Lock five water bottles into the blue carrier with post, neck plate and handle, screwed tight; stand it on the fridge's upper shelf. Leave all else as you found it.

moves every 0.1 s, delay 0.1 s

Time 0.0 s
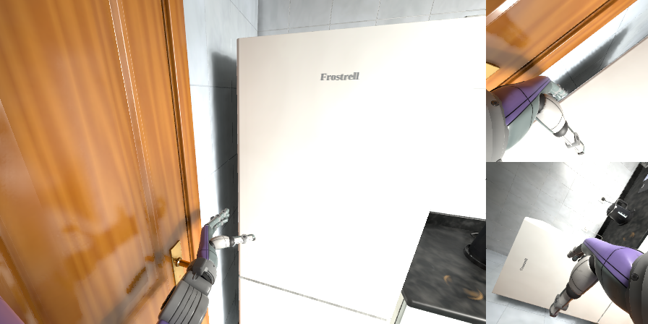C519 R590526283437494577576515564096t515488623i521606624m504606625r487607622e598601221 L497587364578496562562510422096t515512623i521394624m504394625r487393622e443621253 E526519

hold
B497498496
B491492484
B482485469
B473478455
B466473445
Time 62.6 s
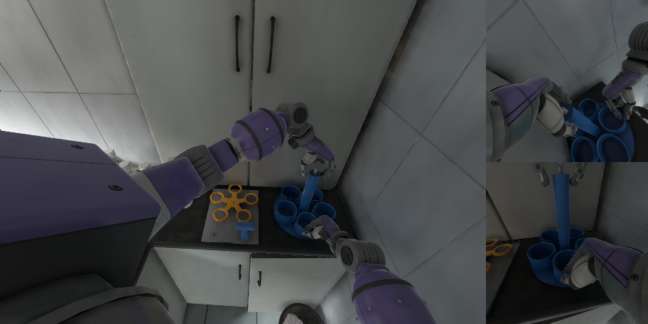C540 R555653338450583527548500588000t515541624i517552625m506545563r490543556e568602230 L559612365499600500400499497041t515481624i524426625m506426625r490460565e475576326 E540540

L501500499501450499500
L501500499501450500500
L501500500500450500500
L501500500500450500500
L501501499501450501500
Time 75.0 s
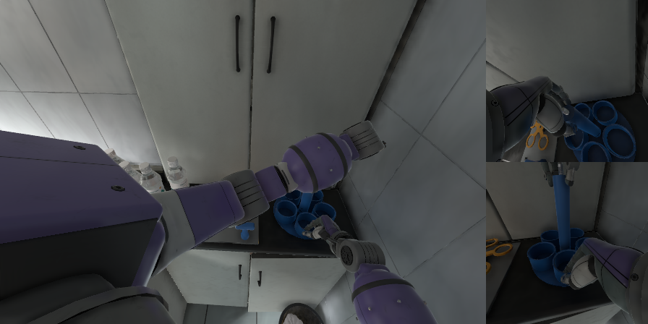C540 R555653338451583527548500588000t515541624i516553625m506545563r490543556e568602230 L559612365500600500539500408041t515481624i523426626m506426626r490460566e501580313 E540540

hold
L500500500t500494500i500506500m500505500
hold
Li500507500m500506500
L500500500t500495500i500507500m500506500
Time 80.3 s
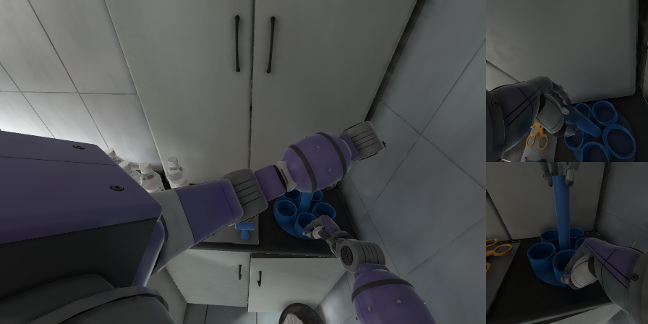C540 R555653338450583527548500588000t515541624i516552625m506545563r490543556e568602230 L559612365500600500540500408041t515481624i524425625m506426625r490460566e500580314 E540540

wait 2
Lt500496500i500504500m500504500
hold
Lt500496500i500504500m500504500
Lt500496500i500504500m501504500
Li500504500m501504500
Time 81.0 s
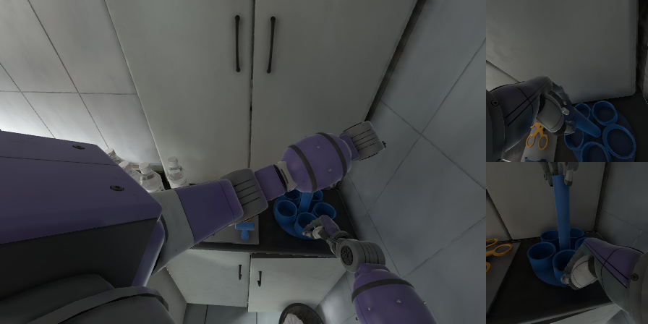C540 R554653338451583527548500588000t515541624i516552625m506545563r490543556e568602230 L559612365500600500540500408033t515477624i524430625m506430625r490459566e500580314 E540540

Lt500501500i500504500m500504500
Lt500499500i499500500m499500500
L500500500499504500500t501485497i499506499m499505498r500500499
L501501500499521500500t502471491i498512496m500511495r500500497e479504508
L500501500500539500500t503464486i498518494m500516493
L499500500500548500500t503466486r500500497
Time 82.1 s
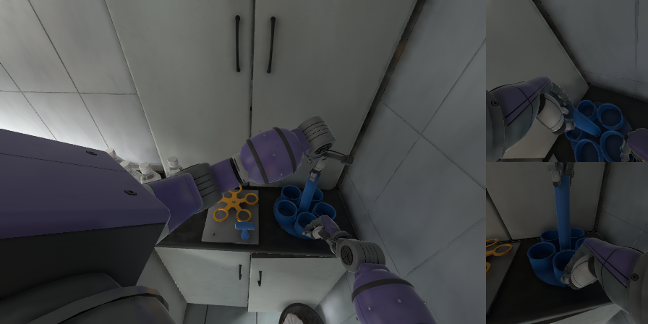C540 R555653338450583527548500588000t515541624i516553625m506545563r490543556e568602230 L559612365499600500440499420026t516473624i524432625m505433624r490459560e475581322 E540540

L500500500499550499500
L500500500499550499500
L500500500500549499500r500499499
L500500500500546499500
L500499500500530499500
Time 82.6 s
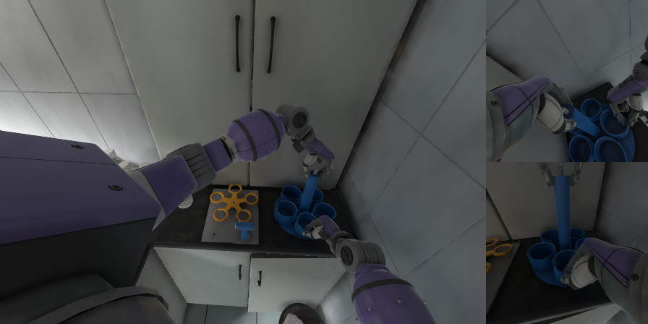C540 R555653338451583527548500588000t515541624i516552625m506545563r490543556e568602230 L559612365500600500400500510025t516473624i524432625m505433624r490458557e478571328 E540540

L500499499500511500500t502467486r499499499
L500499499
hold
Lt502474491i498514496m500513495
Lt501491498i499505499m500505499
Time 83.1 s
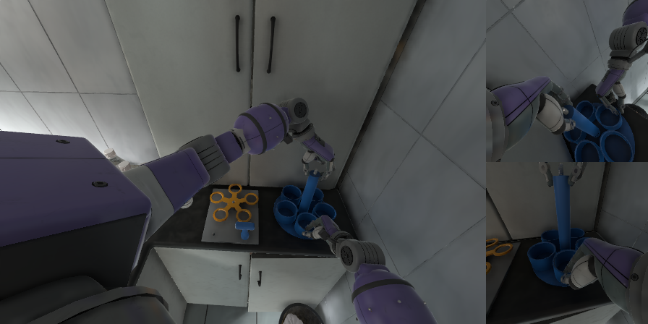C540 R554653338450583527548500588000t515541624i517552625m506545563r490543556e568602229 L559612365500600500404500527026t514473624i524432625m505433625r489457556e480569328 E540540

Lt500501500i500499500m500499500
Lt500501500i500499500m500499500
Rt505527487 Lt500501500i500498500m500498500
Lt501501500i500498500m500498500
Lt501506500i500495500m500495500r500501502
Li500495500m501494500r501501505
Lt500504500i500498500m501496500
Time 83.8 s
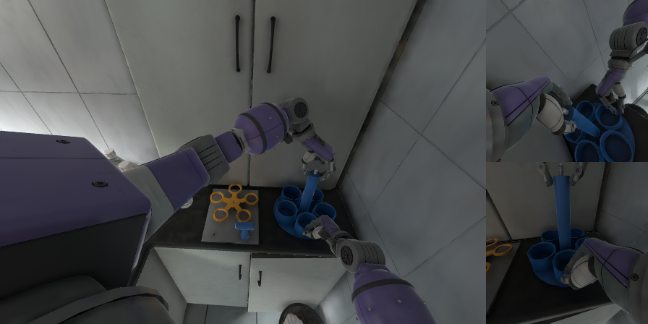C540 R555653338451583527548500588000t515541624i516552625m506545563r490543556e568602230 L559612365500600500404500527037t515479624i524427625m505427625r489457557e480569328 E540540

Lm501500500r500501505
L500500500500496500500r500501505
L500501501500479500500m500501500r500501504
L500501500500461500500r500501503
L499500499500453500500
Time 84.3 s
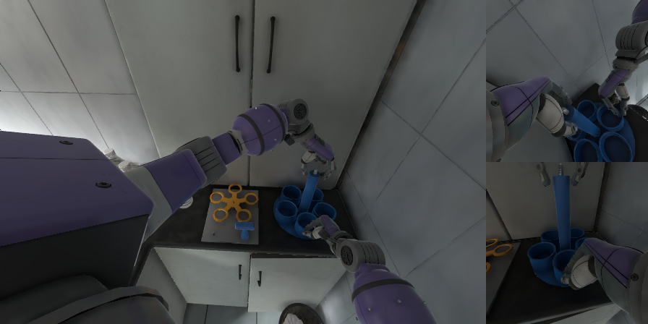C540 R554653338450583527548500588000t515541624i516552625m506545563r490543556e567602230 L559612365500600500401500513040t515481624i524426625m506426625r490459564e477571328 E540540

L500500499500451500500
L501500499500450500500
L501500500500451500500
L501500500500451500500
L501500500500449500500
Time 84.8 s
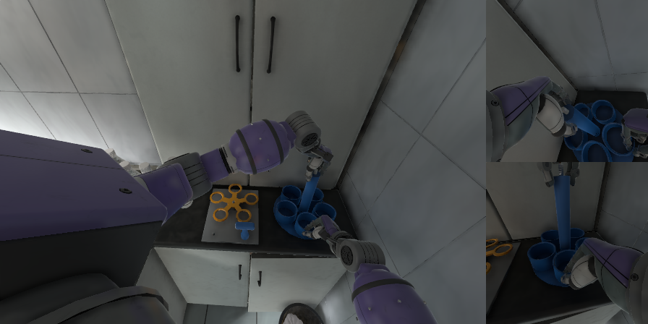C540 R555653338450583527548500588000t515541624i516553625m506545563r490543556e568602230 L559612365500600500428500430040t515481624i524426625m506426625r490460566e471578325 E540540

L500500500500451501500
L500500500500450501500
L500500500500450501500
L500500499500453501500
L500501498500471502500
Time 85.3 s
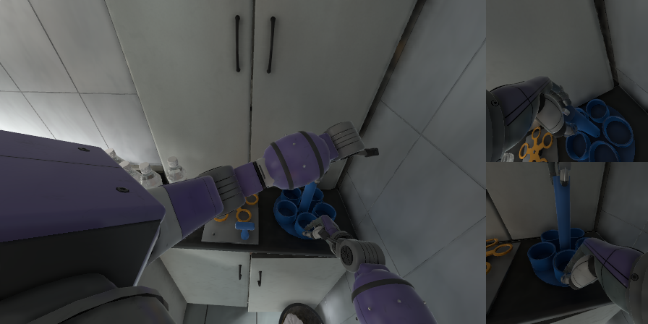C540 R555653338451583527548500588000t515541624i516553625m506545563r490543556e568602230 L559612365502600500514499401040t515481624i524426625m506426625r490460566e491581318 E540540

L500500498500489502500
hold
hold
L501501500t500497500i500503500m500502500
L501501500t500495500i500505500m500505500
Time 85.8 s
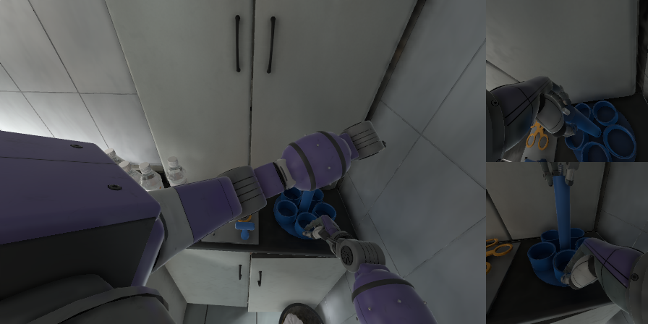C540 R555653338451583527548500588000t515541624i516553625m506545563r490543556e568602230 L559612365500600500540500408040t515481624i524426625m506426625r490460566e500579315 E540540

Li500505500
Lt500496500i500505500m500505500
Lt500496500i500505500m500505500
Lt500501500i500501500m500505500
Lt500499500i499502500m501500500
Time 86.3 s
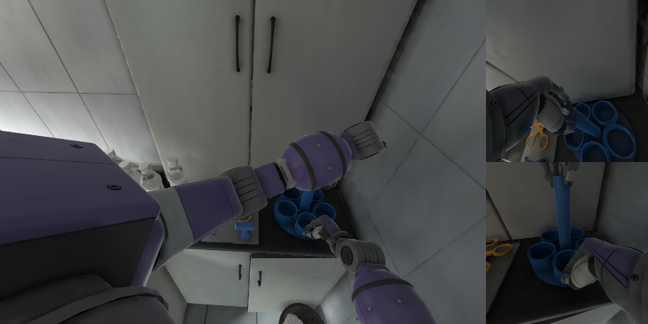C540 R555653338451583527548500588000t515541624i516553625m506545563r490543556e568602230 L559612365500600500540500408029t515477625i524432626m506433625r490460566e500579315 E540540

Lt501485497i499508498m500505498r500500499
L500502499t502471491i498514496m500511495r500500497
L500504499500503500500t504463485i498519493m499516492
L500504500500519500500t504465486m499516493r500500497
L500503500500536500500t504465486i497520493m499517493r500500497
L499503500500544500500e458507514
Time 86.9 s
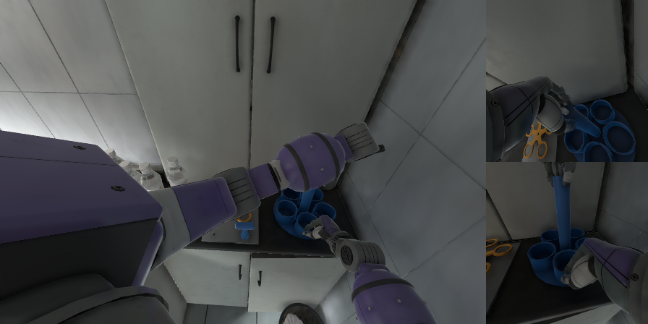C540 R555653339450582527548500588000t515541624i516553625m506545563r490543556e568602230 L559612365500600500513500401025t515474624i525434625m505434624r490460562e492581317 E540540

L499503500499545500500r500499497
L499503500499545500500
L500503499499544500500
L499503499500546500500r500499497
L500503499500543499500
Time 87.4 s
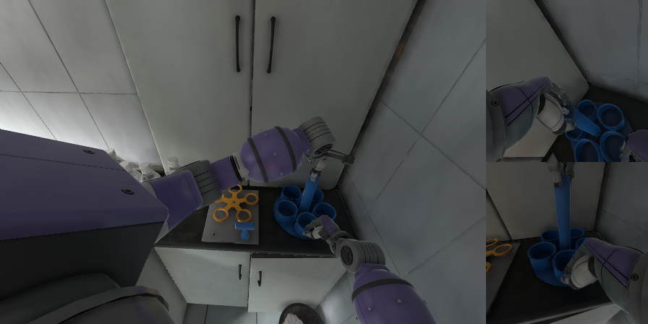C540 R555653338450583527548500588000t515541624i516553625m506545563r490543556e568602230 L559612365499600500443499418025t518474624i524433625m505435624r490459559e477581322 E540540

L500503499499528499500t498465486i497521493
hold
Lt493466486m501514494r500499499
L499503499500501500500
L499503499500502500500
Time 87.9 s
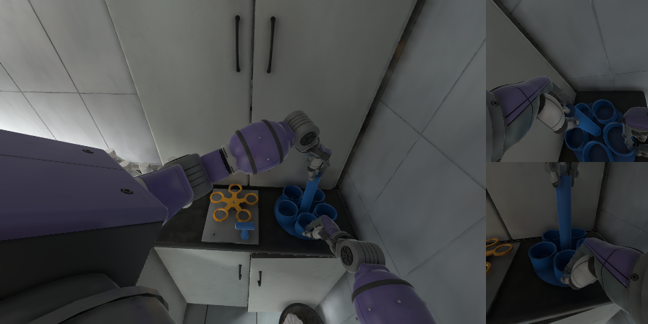C540 R554653338450583527548500588000t515541624i516552625m506545563r490543556e568602230 L559612365500600500420500440025t522473624i523432626m505436624r490457556e471578325 E540540

L500503498500507501500t492466486
L500503498500512501500
L499503498499514500500t490466486
L499503499499515500500
L499503499499515501500
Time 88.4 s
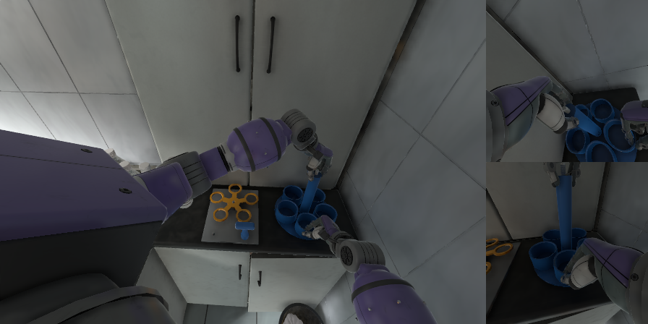C540 R554653338450583527548500588000t515541624i517552625m506545563r490543556e568602230 L559612365500600500411501454025t522473624i524431626m505435625r490457555e470577325 E540540

L498503499500515501500t489467486
L498503499500515500500
L498503499499515500500t487467486
L498503499499512501500
R500500500 L500500500500496500500
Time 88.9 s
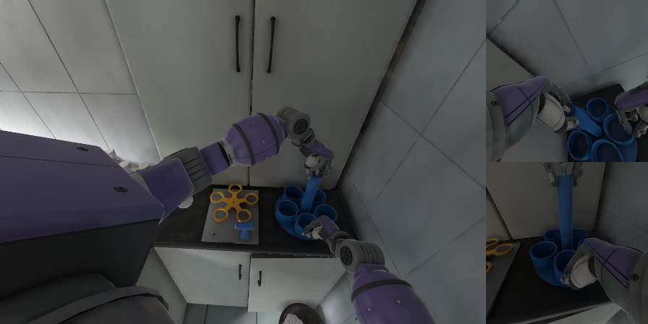C540 R554653338450582527548500588000t516540624i517552625m506545563r490543556e567602230 L560612365501600500403501477024t523472624i523430626m505436625r490457555e471575327 E540540

Lt485468486i498524492
hold
hold
hold
L499500500500507500500
L499500500500513500500
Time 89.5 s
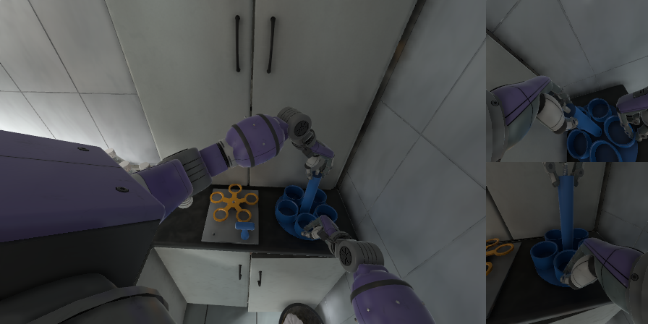C540 R554653338450582527548500588000t516540624i517552625m506545563r490543556e567602229 L560612365501600500404501473024t520472624i524431626m505436625r490457555e471576326 E540540

L499500500500515501500
L500500500500514501500
L500501498500511500500t514476490i497521493m499510496
L500501498500507500500t515486495i499509498m499510497
L500501499500505500500t514487495m499512496
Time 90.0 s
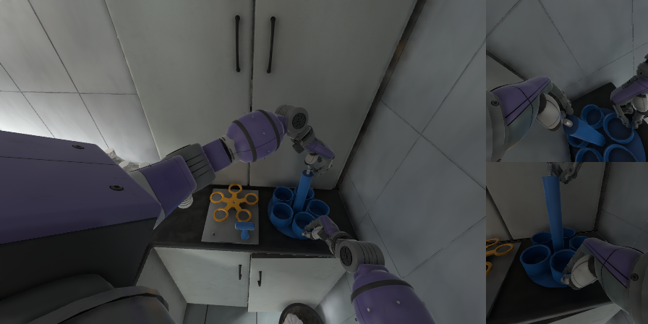C540 R554653338450583527548500588000t514540624i517552625m506545563r490543556e567602229 L559612366501600501400501492000t505451616i521454619m506443622r490457555e473574327 E540540

L501501498500505500500t511487495i499503500m499514494
L500500499500504500500t509487494i499504499m499516492
L500500500500505500500t508488495i499503499m500515493
L500500501500508500500t507495499i500499501m502512495
L500500501500511500500t506501502i501496502m502508497
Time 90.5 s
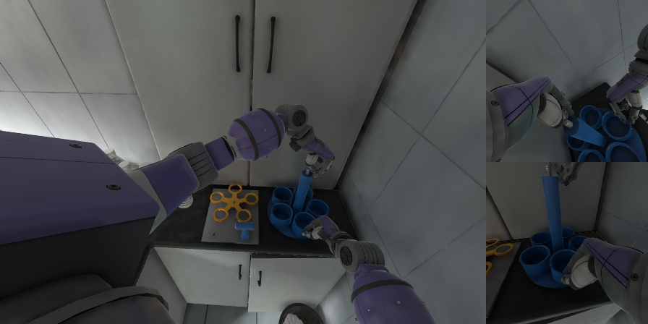C540 R554653338450583527548500588000t514541624i517552625m506545563r490543556e567602229 L560612365501600501400501502000t511449617i521456620m505443624r490457555e474573328 E540540

L500500500500512500500i501497502
L500500500500513500500t505500501i501499501m499509496
L500500500500513500500t505498500i500500501m499510496
L500500500500512500500t505494498i500502500m499512495
L501500500500507500500t505499500i500499501m500509496
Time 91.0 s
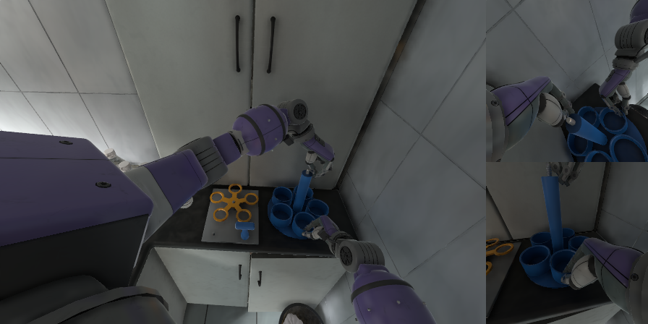C540 R554653338450583527548500588000t514541624i517552625m506545563r490543556e567602229 L560612365501600501403501525000t512450619i522454622m506444626r490457555e479570328 E540540

Lt505495499i500501500m500510495
Rt507528486i505477488 Lt503511505i502492503m501503499r500503511
Lt503508505m500506499
Lm500506499
Lt503509504i501493502m500501499
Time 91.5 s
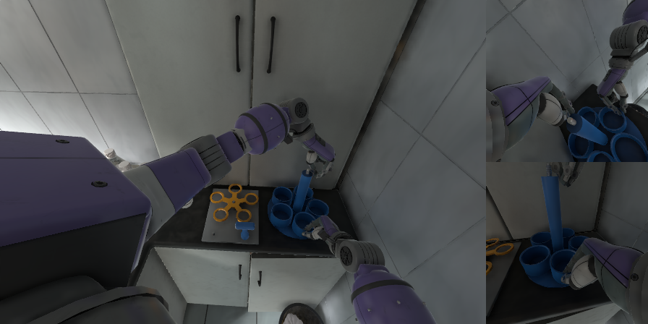C540 R554653338450583527548500588000t514541624i516553625m506545563r490543556e568602229 L560612365501600500404501529000t512452621i523449624m507444627r490460565e481569328 E540540

L501496500t503515503i501491501m500494499
R500500500 L503490499t503522502i500488500m500487499
L503484498t502528501i500484500m500484499
L501481499t502532499i499482500m500483499
L498484500500489500500t502527498
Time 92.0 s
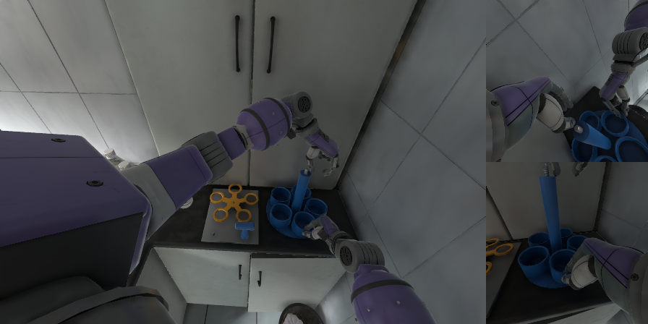C540 R554653338450583527548500588000t514542623i516553625m506545563r490543556e567602229 L561607365501600500404501529030t515476624i524432625m507430626r490460566e482568329 E540540

L495492500500475500500t501513499i500493500
L493498500499466500500t501502500
Rt508526487i505475487 L494499500499465500500t499493502
L495499500500464500500t499492501
L495499499500464500500
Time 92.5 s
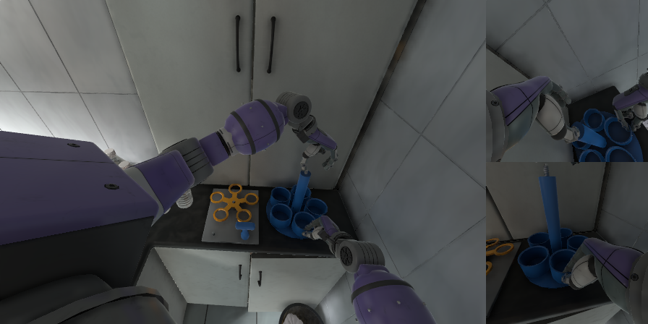C540 R554653338450583527548500588000t514542623i517553625m506545563r490543556e568602229 L558603365500600501402500478053t516490624i524422625m507422625r490460566e471571329 E540540

L495498499500464500500
L494498500499465500500
L495499500499464500500
L495499500500464500500
L495499500500465500500
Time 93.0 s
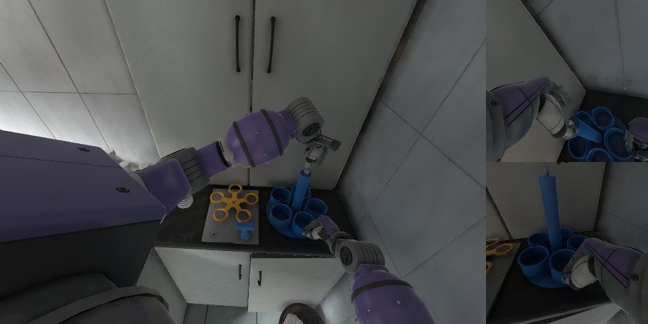C540 R554653338450583527548500588000t514542623i517553625m506545563r490543556e567602229 L555602365500600500438500422049t515485624i524422625m507422625r490460566e469576326 E540540

L494499501500464501500
L496501500500475501500
L499505499500489501500
L500511499
L500515500
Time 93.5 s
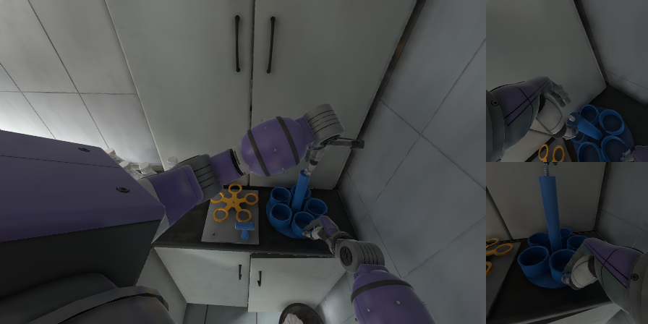C540 R554653338450583527548500588000t514542623i517553625m506545563r490543556e567602229 L553603365500600500476500403049t515485624i524422625m507422625r490460566e477578324 E540540

L500516500
L500516500
L500512500
L500508500
L500505500
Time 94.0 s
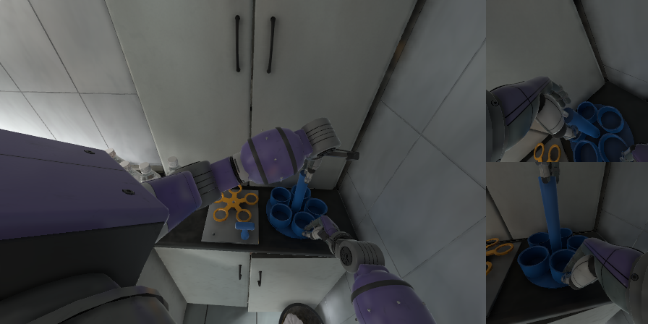C540 R554653338450583527548500588000t514542623i517553625m506545563r490543556e567602229 L553611365500600500476500403049t515485624i524422625m507422625r490460566e476581322 E540540

Rt509526487
hold
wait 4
L498500500t500497500i500504500m500504500
L496500500t500496500i500505500m500505500
Lt500496500i500505500m500505500
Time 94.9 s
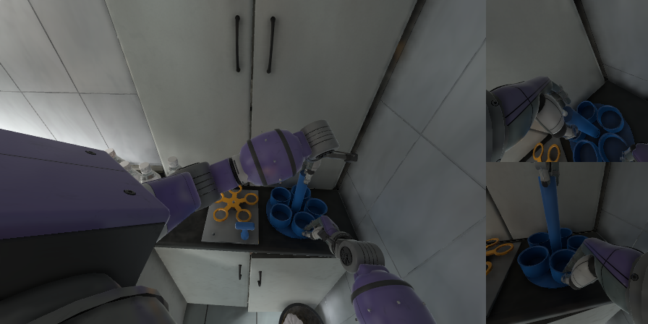C540 R554653338450583527548500588000t515542623i517553625m506545563r490543556e567602229 L552612365500600500476500403043t515483624i524425625m507425625r490460566e475582322 E540540

Lt500496500i500505500m500505500
Lt500496500i500505500m500505500
Li500505500m500505500
Lt500496500i500505500m500505500
Li500505500m499500500
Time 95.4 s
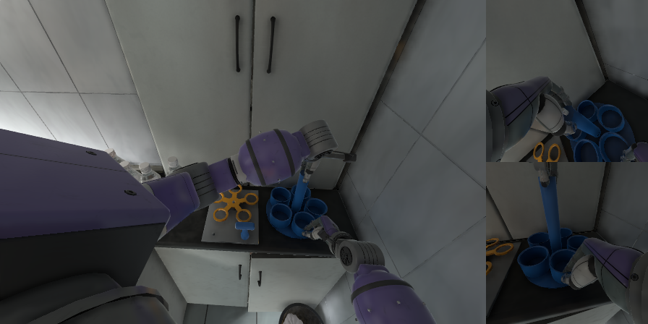C540 R554653338450583527548500588000t515542623i517553625m506545563r490543556e567602229 L552612365500600500476500403031t515478624i524432626m507431626r490460566e475582322 E540540

Lt500496500i500501500m500499500
Lt500496499i499504499m500504499
Lt501484496i498510497m500510497r500500497
Lt502477493i498514496m499513495
L499502500r500500497
Rt510526487 L499503499t502477493i498514496m499513496r500500497
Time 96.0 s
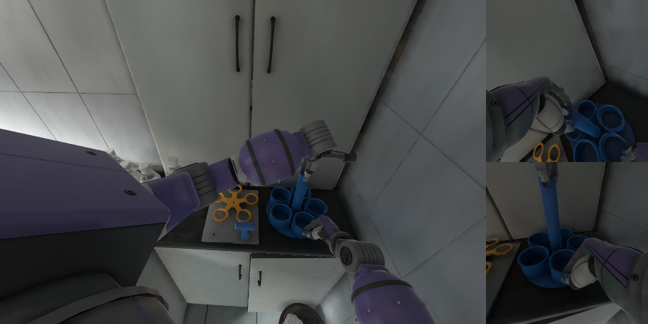C540 R554653338450583527548500588000t515542623i517553625m506545563r490543556e567602229 L552612365500600500476500403026t515475624i524434625m506433625r490460564e475582322 E540540

Lt502475492m500513495e498498502
L499503500499500500500t503472491i498516495m500515495r500500497
Lt503469489i498518494m500516494r500499497
hold
L500503499500501500500t503468488i497517494r500499497
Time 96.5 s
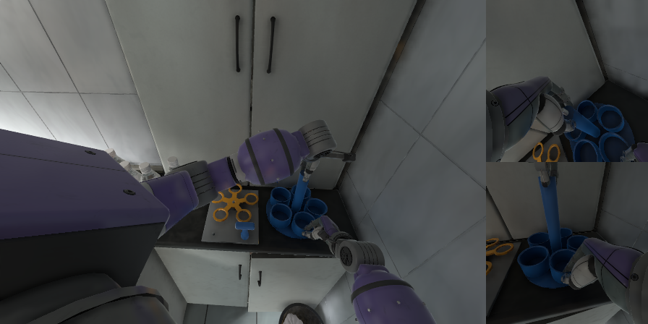C540 R554653338450583527548500588000t515542623i517553625m506545563r490543556e567602229 L552612365500600500476500403026t515474624i525435625m506433625r490459559e474581323 E540540

L500503499500504500500
L500503499500508500500
L500503499500510500500r500499499
L500503499500510500500
L500503499499508500500
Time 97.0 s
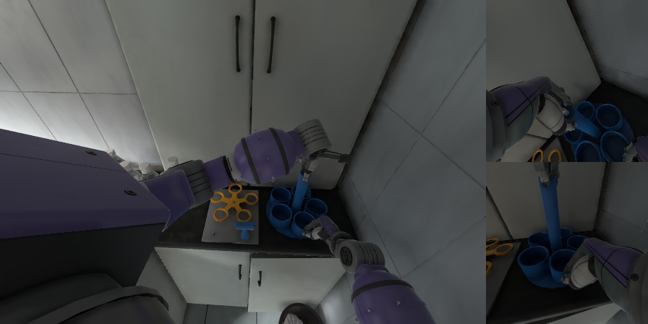C540 R554653338450583527548500588000t515542623i517553625m506545563r490543556e568602229 L552612365500600500466501406025t518474624i524434625m506434625r490458556e472581323 E540540

L500503499499506500500
L500503499500504500500t498469488i497518494r500499499
L501503499500504500500
L501503499500504501500
R500500500 L500500500500500500500t496469488
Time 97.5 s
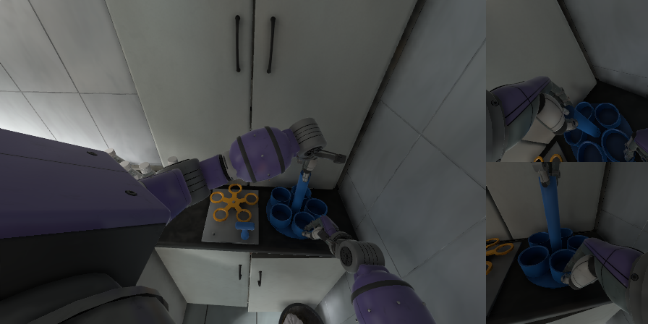C540 R554653338450583527548500588000t515542623i517553625m506545563r490543556e568602229 L552612365501600500458500409025t520474624i523434625m506435625r490457555e470580324 E540540

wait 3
Lt495469488
Lt497473491i498518494m500510496
Lt496477493i499513497
Lt494490499i499497502m499521483r500501502
Lt495512503i495475502m499523470r500502504
Lt496530501i495468500m500523456r500503507
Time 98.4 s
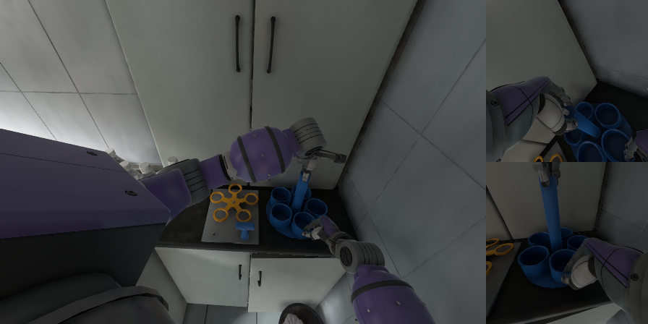C540 R554653338450583527548500588000t515542623i517553625m506545563r490543556e567602229 L552612365501600500459500409026t519475624i524433626m506435624r490457556e470580323 E540540

Lt497527499i494470497m501517457r500502507
Lt499518496i495482495m501507476r500501506
Lm501500491r500500504
hold
Rt511526487
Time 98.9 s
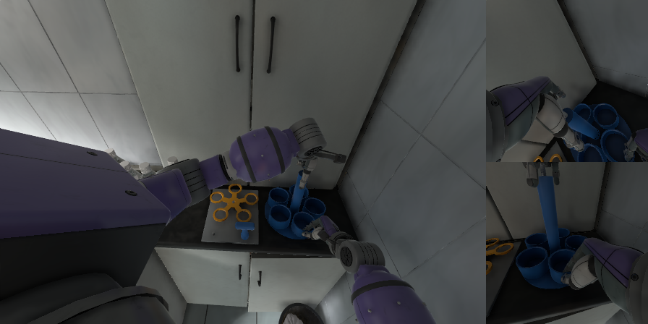C540 R554653338450583527548500588000t515541623i517553625m506545563r490543556e567602229 L552612365501600500459500409068t516511623i516398625m506457576r490460566e470580323 E540540

Li500496499
hold
hold
hold
hold
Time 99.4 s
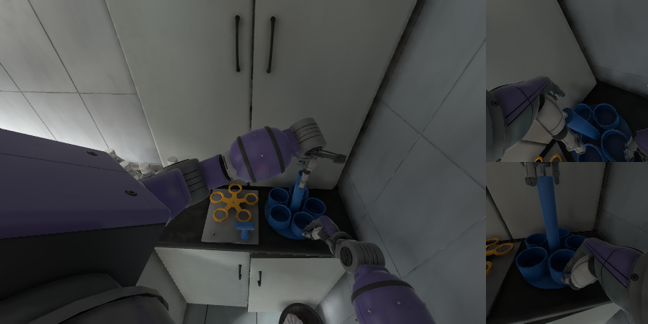C540 R554653338450583527548500588000t515541623i517553625m506545563r490543556e567602229 L552612365501600500459500409071t516512623i515394624m506457575r490460566e470580323 E540540

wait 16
Rt512526487 Le503505496
Le508514489
L500500500e513521483
Le515522480
Le517520479
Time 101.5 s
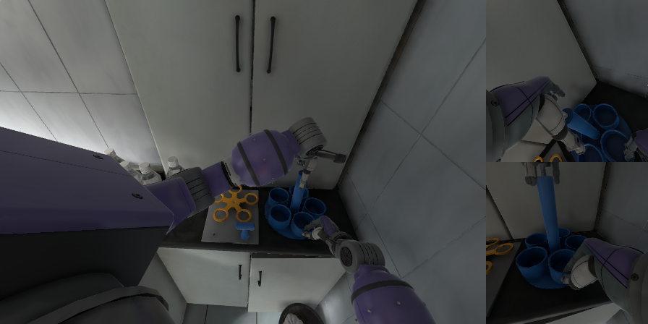C540 R554653338450583527548500588000t515541623i517553625m506545563r490543556e567602229 L552612365501600500459500409071t516512623i515394624m506457575r490460566e474588317 E540540

Le518517478
Le519515478
hold
hold
hold
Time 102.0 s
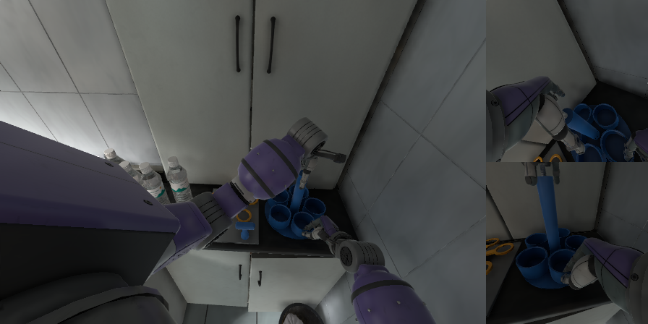C540 R554653338450583527548500588000t515541623i517553625m506545563r490543556e567602229 L552612365501600500458500409071t516512623i515394624m506457575r490460566e481594309 E540540

hold
hold
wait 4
Rt508518493i502483493 L500487500t500490502i500504501
Rt502504499i500496499 L500473500t500485502i500509502
Rt499499500i497501500 L499463500500499500500t499484501i499513501
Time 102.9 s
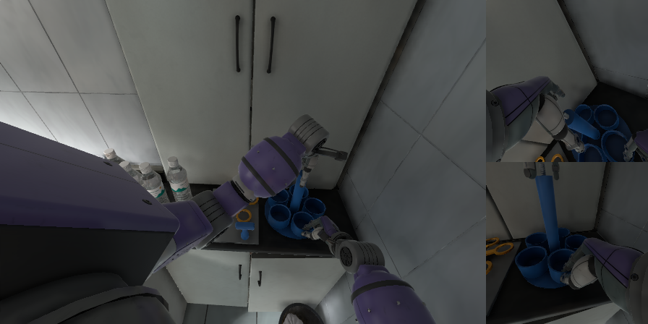C540 R554654338451583527548500588000t519541624i525553626m506545563r490543556e567602229 L552606365501600500459500409061t516504624i515399625m506457575r490460566e482592311 E540540

R500497501t496498499i492502499 L495461500500498499500t499488500i499514500
R501486500t499498500i498501499 L478469501501492496500t500491500i500511500
R500474497t500498500i499502499 L459480503502485494500t500494500i500505500
R499468487499503499500t500493500i499507499m500500502r500499502 L446492504502480492500t500497500i500501500
R499469475498507498500t500488500i498512500m500497504r500499505 L440499503503478490500t500491499i500507500m500500499r500500499
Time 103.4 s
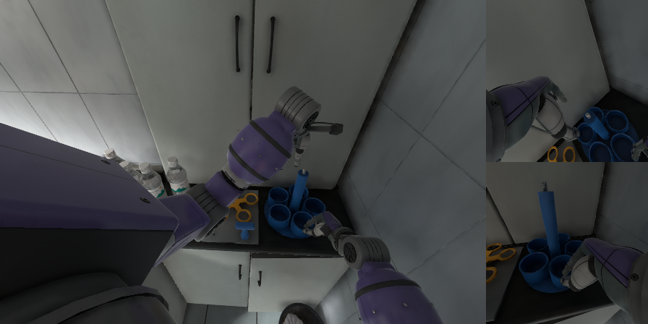C540 R554644336452583528550500587000t515536624i517557625m506545563r490543556e569603226 L536592367510599504479506402039t515489624i515414625m506457575r490460566e475593312 E540540

R498485459497512497500t500483501i498516501m500500505r500499505 L440503503503478490500t500499500i500502500m499500500r501500500
R499500445497515496500i499512501m500500504r500499505 L438503504503477490500t500495500i500507500r501500500
R500510440496514496500m500500502r500499504 L439503503502477491500t500504500i501500500r500500501
R501516439495512497500t500497500i500503500m500500506r500498504 L439503503503477491500i501500500
R504523442496509498500 L440504504503477491500i500498500m501500500
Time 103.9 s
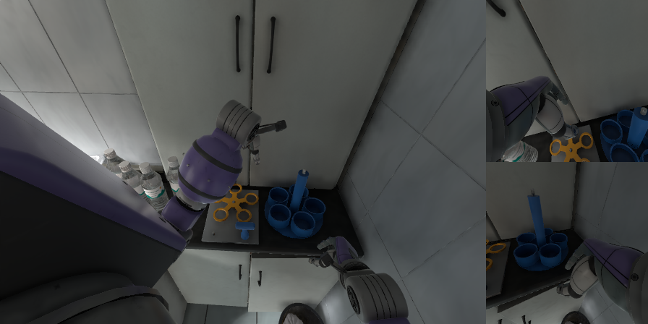C540 R555643308464587533569501572024t515520625i515574626m507543570r490541564e561611200 L504593368525595517522511403035t515487624i516419625m505457574r490460566e457602300 E540540

R506530443496506498500e496498447 L440504504503477491500
R507533443495503499500 L439504503503477490500
R508533445495502499500 L440503503503477490500
R508533447496502499500r500500501 L441503503503477491500
R508534446496502500500 L441504503502477491500
